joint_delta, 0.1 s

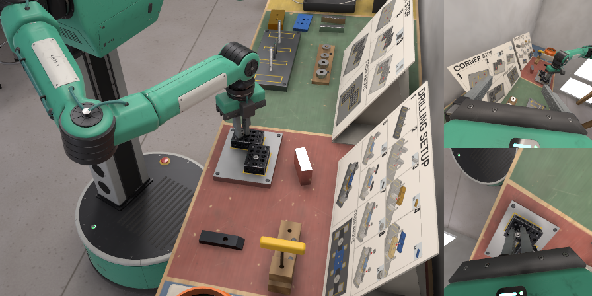R joints 76 26 -89 104 -103 88 -73, 523 -45 55, 0 0 -100, 47 88 0, 12. L joints 5 46 42 121 -78 85 -24, 467 434 332, 66 -68 -33, -71 -70 2, 110. Torso joints 689. Base. Camera 1074 -786 886, -46 55 -69, 80 59 -7

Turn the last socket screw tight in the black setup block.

R491498514495496511774489 L502502499499500500501500 T499 B500500500
